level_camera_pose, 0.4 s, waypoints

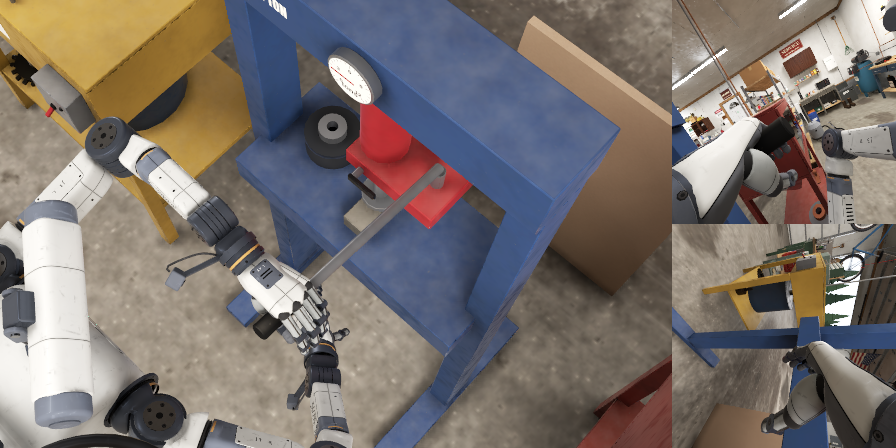R -48 1724 496, 43 73 53, -70 -11 71, 88, tips 15 -5 124, 21 98 126, 4 98 126, -13 99 122, -27 96 107. L -80 1287 330, 35 78 -52, -64 60 48, 26, tips 15 -26 124, 21 -67 126, 4 -67 125, -12 -68 122, -28 -70 109. Camera 2535, -2 93 37, 100 2 0
R488931374543573553430489571088t500500500i500500500m500500500r500500500l500500500 L480822333535578448436560548026t500500500i500500500m500500500r500500500l500500500

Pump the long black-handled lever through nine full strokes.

Rm500501500l499503498 L482848335550579464447560560026
